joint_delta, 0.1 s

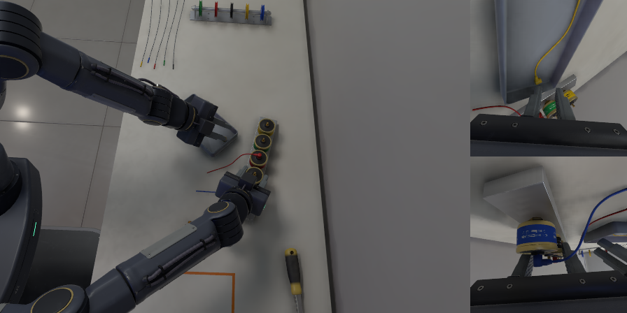R joints -11 81 31 42 -7 31 -56, 700 197 52, 34 75 -58, -91 41 0, 44. L joints -19 43 -41 102 -21 -8 -25, 620 324 45, 69 18 -70, 38 73 57, 22. Torso joints 488. Camera 606 -188 883, 5 46 -88, 100 2 7

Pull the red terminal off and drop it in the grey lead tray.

R500499499502500498501490 L507462529481499569508500
